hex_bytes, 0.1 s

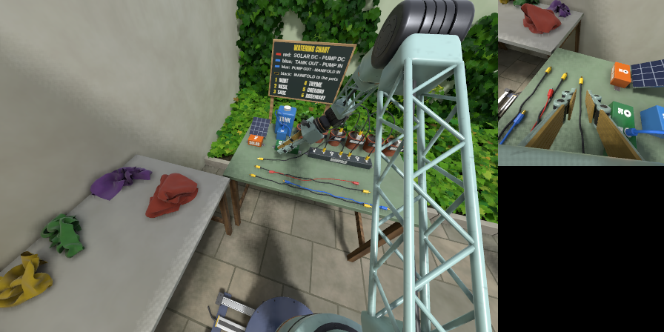R 202 670 779, -69 72 9, 13 0 99, 26. Base. Camera 782, 0 73 69, 100 0 0

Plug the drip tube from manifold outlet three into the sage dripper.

7F2800819800800800DA3800800800
